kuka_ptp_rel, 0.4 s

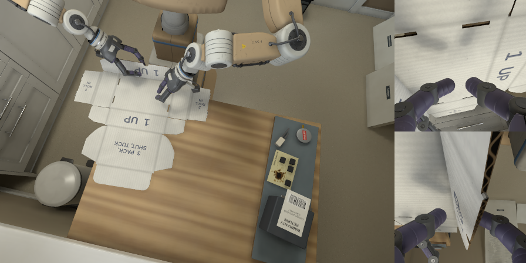R joints 66 42 -83 121 -49 -8 -23, 305 -61 877, 1 67 -74, -100 0 0, 29, tips 0 -23 146, 0 22 147. L joints 66 29 -71 107 -64 -19 -25, 397 40 886, 19 -56 -81, 98 7 18, 11, tips 0 14 146, 0 -13 147. Torso joints 493. Base. Camera 703 215 1547, -28 -2 -96, -21 98 5

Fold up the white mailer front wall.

R: PTP_REL {A1 0.87, A2 1.64, A3 0.61, A4 2.37, A5 -0.77, A6 0.48, A7 1.50}
R: GRIP(32.9)
L: PTP_REL {A1 0.00, A2 0.00, A3 0.00, A4 0.06, A5 -0.02, A6 -0.04, A7 0.05}
L: GRIP(11.1)
